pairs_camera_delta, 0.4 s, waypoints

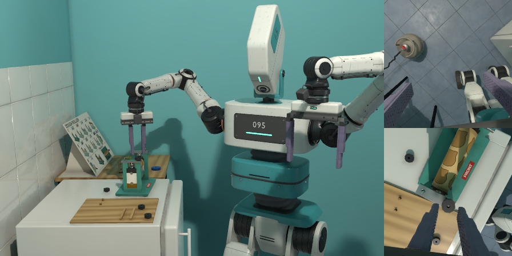R -226 97 1748, 1 98 19, 97 -6 24, 34. L 344 91 1180, 1 98 18, -83 -9 55, 128. Base. Camera 607, -1 -98 -18

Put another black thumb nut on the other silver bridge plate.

R: position x=+10 y=+30 z=-57 rotation rx=-0.4 ry=-35.8 rz=-6.7 grip=+8 | L: position x=+0 y=+0 z=+0 | base forward=+0 left=+0 turn_left=+0.0
